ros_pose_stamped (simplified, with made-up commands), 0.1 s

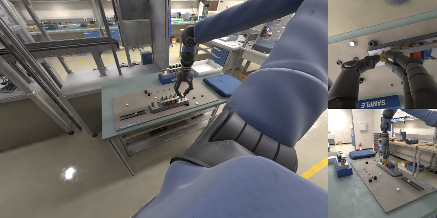R 444 -645 106, 0 0 -100, 67 74 0, 11, tips 0 -17 176, 15 17 177, -15 18 177. Base. Head -48 44. Camera 107 -70 586, 48 -53 -70, -74 -67 0
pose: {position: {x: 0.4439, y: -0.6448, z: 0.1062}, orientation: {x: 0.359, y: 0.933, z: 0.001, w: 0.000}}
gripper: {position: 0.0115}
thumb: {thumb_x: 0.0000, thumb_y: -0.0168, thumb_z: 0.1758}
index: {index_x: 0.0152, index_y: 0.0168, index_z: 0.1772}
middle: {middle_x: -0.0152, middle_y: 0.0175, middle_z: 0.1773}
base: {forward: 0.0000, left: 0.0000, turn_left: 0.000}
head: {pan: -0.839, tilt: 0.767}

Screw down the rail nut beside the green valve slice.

pose: {position: {x: 0.4431, y: -0.6433, z: 0.1041}, orientation: {x: 0.549, y: 0.836, z: -0.001, w: -0.001}}
gripper: {position: 0.0079}
thumb: {thumb_x: 0.0000, thumb_y: -0.0148, thumb_z: 0.1759}
index: {index_x: 0.0152, index_y: 0.0159, index_z: 0.1771}
middle: {middle_x: -0.0152, middle_y: 0.0150, middle_z: 0.1767}
head: {pan: -0.838, tilt: 0.766}
